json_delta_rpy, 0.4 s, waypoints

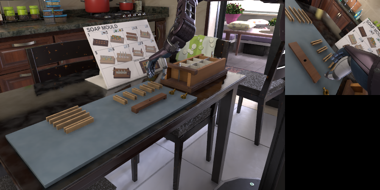R 424 -305 866, 1 3 -100, 72 -69 -1, 40, tips 13 13 104, 18 66 106, 3 66 105, -11 66 102, -23 68 92. Base. Camera 719 471 1166, -27 -87 -42, -96 30 -1

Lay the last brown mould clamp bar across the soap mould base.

{"arm": {"position": {"x": 48.8, "y": 56.2, "z": -42.4}, "rotation": {"roll": -1.8, "pitch": 0.7, "yaw": -14.8}, "thumb": {"thumb_x": 0.1, "thumb_y": -0.2, "thumb_z": 0.0}, "index": {"index_x": 0.0, "index_y": 0.2, "index_z": 0.0}, "middle": {"middle_x": 0.0, "middle_y": 0.1, "middle_z": 0.0}, "ring": {"ring_x": 0.0, "ring_y": 0.2, "ring_z": 0.0}, "little": {"little_x": 0.0, "little_y": 0.3, "little_z": 0.0}}}
